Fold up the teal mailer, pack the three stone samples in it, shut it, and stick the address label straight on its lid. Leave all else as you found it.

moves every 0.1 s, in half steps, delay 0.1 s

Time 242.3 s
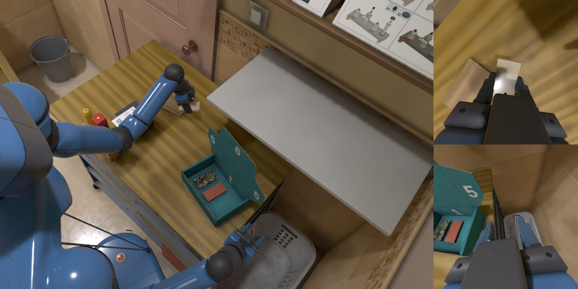C559 R552783333555557561574500433052e451781271 L489794470524596510503510401045e429763407

L502484414495466489500
L502482414494466487500
L500482413497466488500
L500484413497466488500
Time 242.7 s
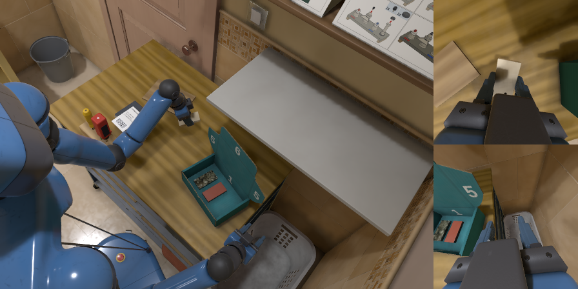C559 R552783333555557561574500433052e451781271 L490791451530594515529506405045e424772393

L502484414497466488500
L505484415497468488500
L511486415498476490500
L520490415498486494500
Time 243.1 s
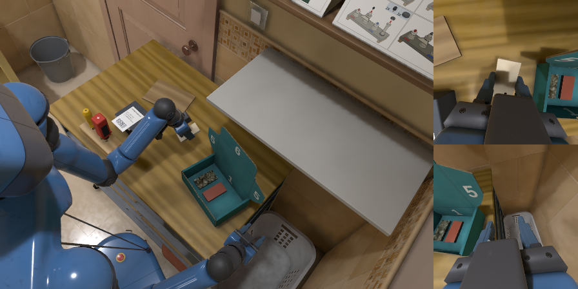C559 R552783333555557561574500433052e451781271 L490787432533592522552501415045e418777381

L530494418
L540496420
L543500423500500500500
L545500422
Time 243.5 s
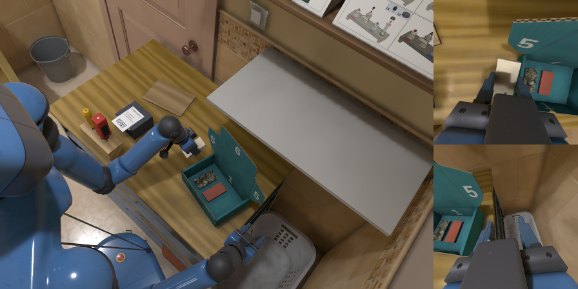C559 R552783333555557561574500433052e451781271 L498786414534591523556500417045e418778374

L545498422
L543498423
L542498421
L544498420
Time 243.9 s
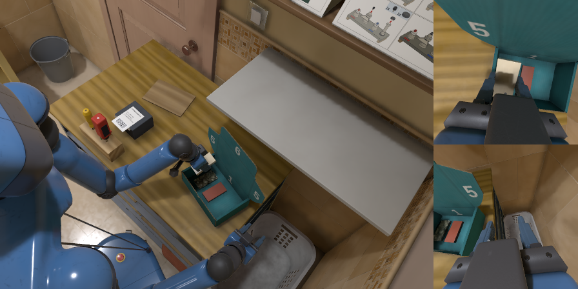C559 R552783333555557561574500433052e451781271 L507786396534591523556500417045e422777370

L545498422
L545498422
L545500422
L542506425
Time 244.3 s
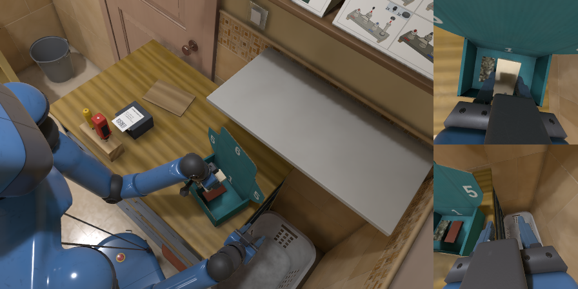C559 R552783333555557561574500433052e451781271 L517786379534591523556500417045e429775365

L538528440
L530548459498500501500
L518556481492500508500
L508552499487500516500
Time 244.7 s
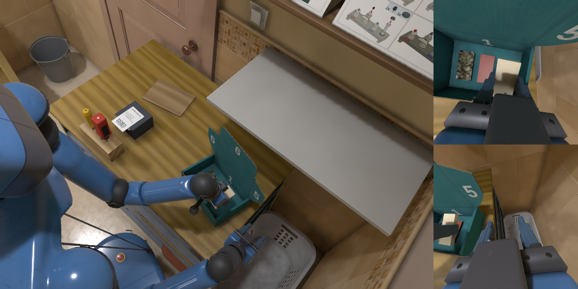C559 R552783332555557561574500433052e451781271 L525794367532592522556500417045e433773361

L502548506485500520500
L502548504485500522500
L503546503485500522500
L503544501486500519500
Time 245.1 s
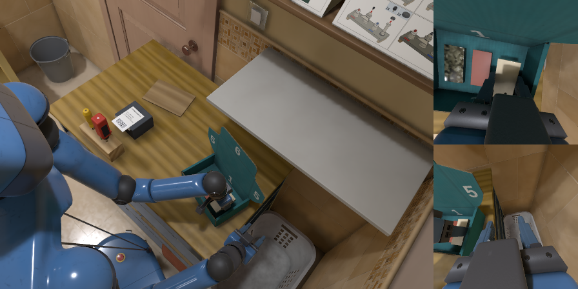C559 R552783333555557561574500433052e451781271 L526805368517598512556500417045e438771362

L501536502489500515500
L500526500493502509510
L500512500
L498502501498500501500
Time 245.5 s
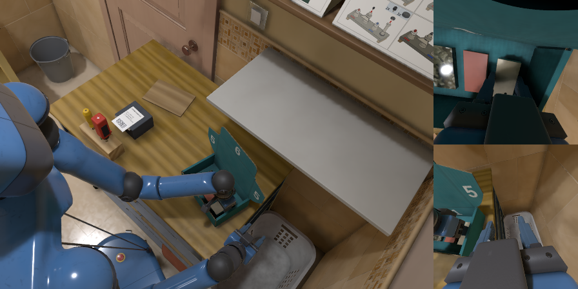C559 R552783333555557561574500433052e451781271 L527813368508600505556500417045e443768364

hold
L500500500
hold
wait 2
L499478498510500487500
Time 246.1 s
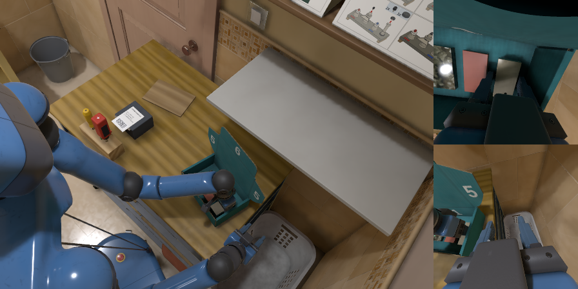C559 R552783333555557561574500433052e451781271 L526813368507600504556499417055e443768365

L497456499518498477500
L495448498520498472500
L497448497520498472500
L496442495519500474500
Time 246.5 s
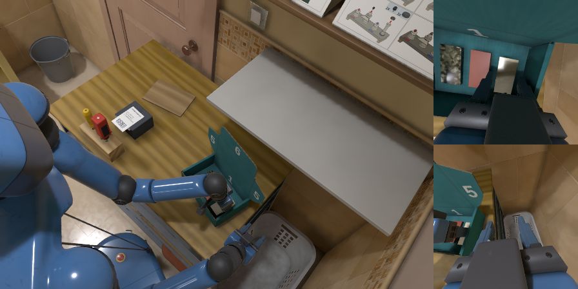C559 R552783333555557561574500433052e451781271 L526805368522596515557500418055e437771362

L495434498517500478500
L499420507516502476500
L501410517516506471460
L503406532518508471460
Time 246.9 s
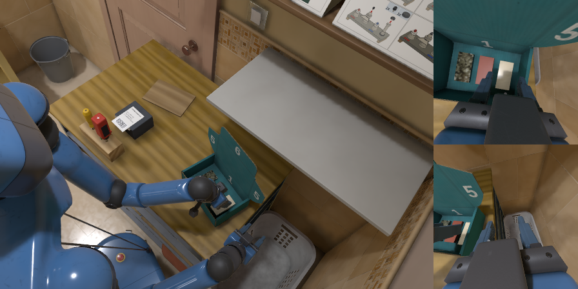C559 R552783333555557561574500433052e451781271 L525790368540588527556500417055e431774360

L501408543518508471460
L501410548517506469460
L501410548517506469468
L500408546518508471500
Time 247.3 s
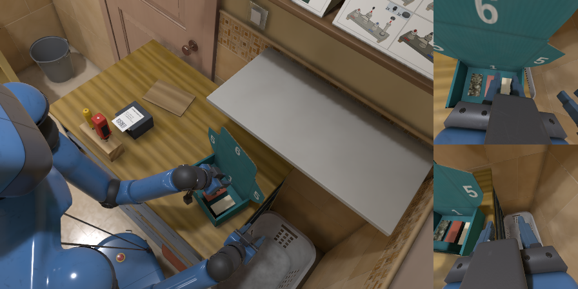C559 R552783333555557561574500433052e451781271 L526770376560572535551498414018e427776361

L502408545520508470500
L502408545519506468500
L504410546517506469500
L524422551518506471500
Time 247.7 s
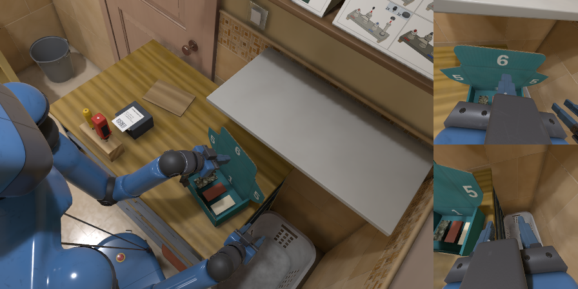C559 R552783333555557561574500433052e451781271 L526749386577551539546499411000e425777364

L547442554516506471500
L563484549510504483500
L563520540
L533526521
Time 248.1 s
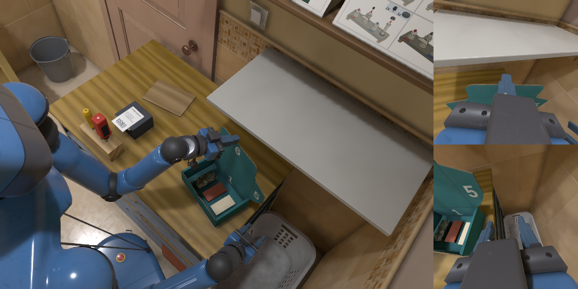C559 R552783333555557561574500433052e451781271 L535737397586531540542500409000e428775367

L497514497
L464506476
L449504467499500498500
L465508478502500495500
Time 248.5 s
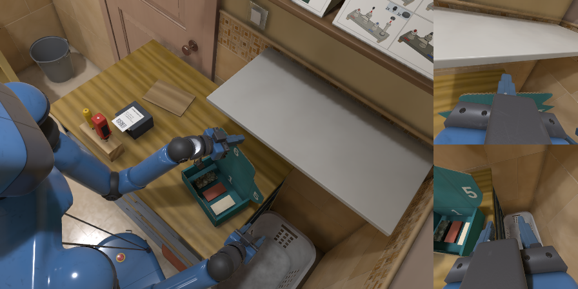C559 R552783333555557561574500433052e451781271 L536741398586530540542501409000e426776367

L488514492505500491500
L500524500507500486500
L502540504508500483500
L502558504508500483500
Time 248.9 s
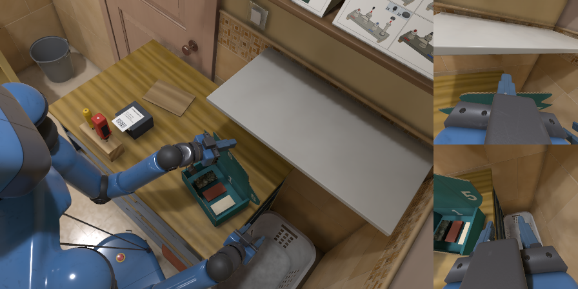C559 R552782332555557561574500433052e451781271 L531741395589521541542500409000e417779366

L505580507507500486500
L510570509507500486500
L505558507506500489500
L500552500
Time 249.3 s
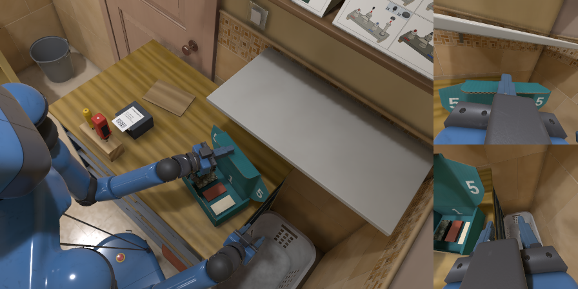C559 R552783332555557561574500433052e451781271 L531751395591506542542500409000e405781365

L497538499500500500500
L501494502497498508500
L502446504494500516500
L485420500494504516500
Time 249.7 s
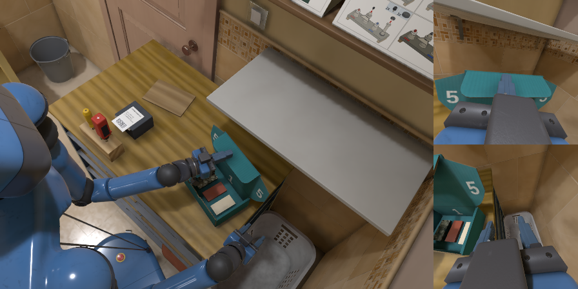C559 R551782332555557561574500433052e451781271 L530756395590504542542501409000e403781364

L464420502495506513540
L447446529496504511540
R499494503 L437472562496504511540
R514484518501496497500 L438490579496506511540
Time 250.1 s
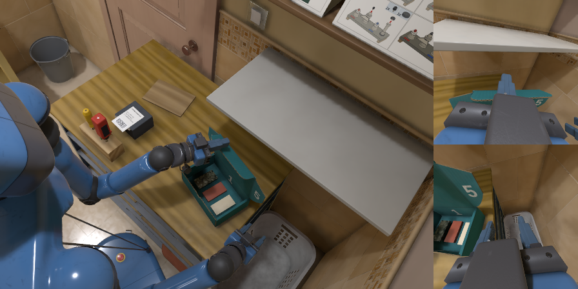C559 R552783333555557561574500433052e451781271 L523741398591516539539501408000e407781366

R530474535505494496500 L442500584496506511540
R539470540507494495500 L445504585496504511534
R539470540507494495500 L444506583496504511500
R536468539507494495500 L450514582496506511500
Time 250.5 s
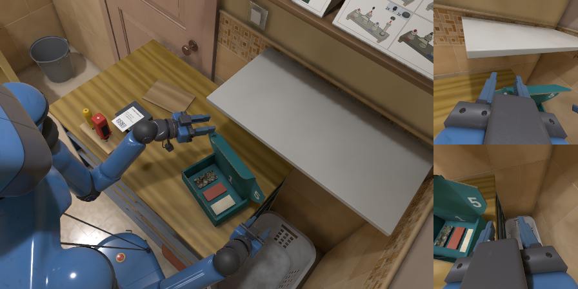C559 R557778339554554564576500435052e459781274 L510740416591524534535501406047e405781369

R534468540507494495500 L460528578496506511500
R532476545507494495500 L487556562496504511500
R531484548507494495500 L517580545498504510500
R525492539507494495500 L534590533498506510500
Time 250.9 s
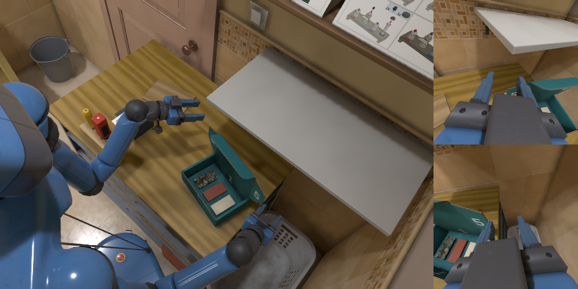C559 R565772348553549569579500439052e469779279 L502747432590533529531501405052e406780373

R517496530507494495500 L537590525497504512500
R507498517 L529574518497504512500
R502498504 L520552511496504511500
L509526505
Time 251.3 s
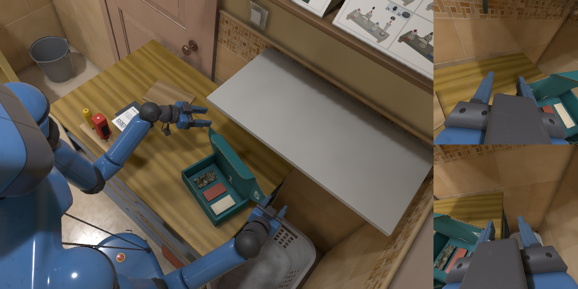C559 R570771355552544573582500442052e473778281 L510766438588541525527501404052e407780375

hold
hold
hold
L500500500
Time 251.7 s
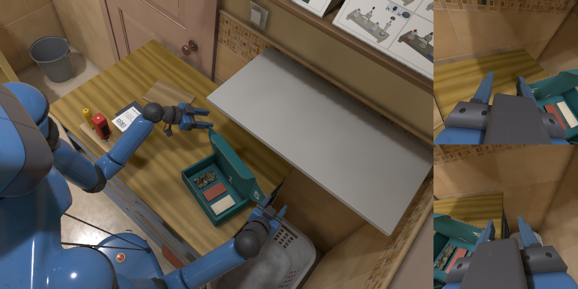C559 R569770355552544573582500442052e473778281 L511770439587543524526500403052e408780376

L500500500500502500500
R497500499
R494498496
R493496494
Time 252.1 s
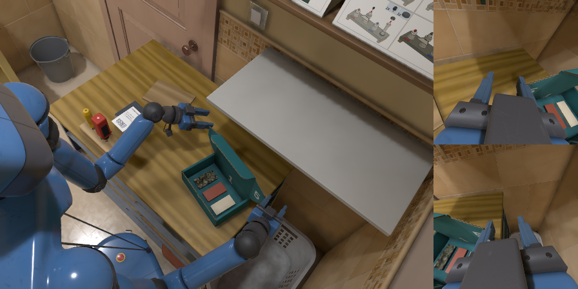C559 R569771355552544573582500442052e473778281 L511770439587543523525501403052e408780376

hold
R497498499
hold
hold
R505500511 L507502501
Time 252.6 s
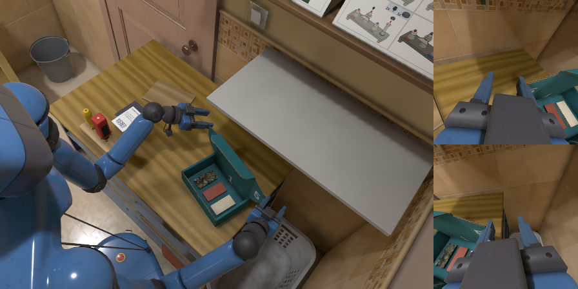C559 R568770354552544573581500442052e472778281 L511770439587543523525500403052e408780376

R506500515 L510502498499500503500
R492498501 L495500489
R472496486 L477496477
R465496485 L473496472
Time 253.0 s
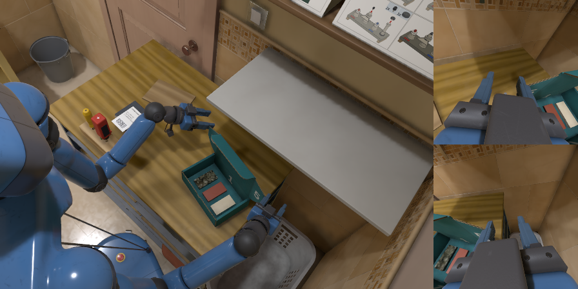C559 R568770356552544573582500442052e472778281 L512770438587544523525500403052e408780376

R466498493 L478498470
R459500500 L483500461
R448500505502498499500 L487500449
R444498516 L494500441
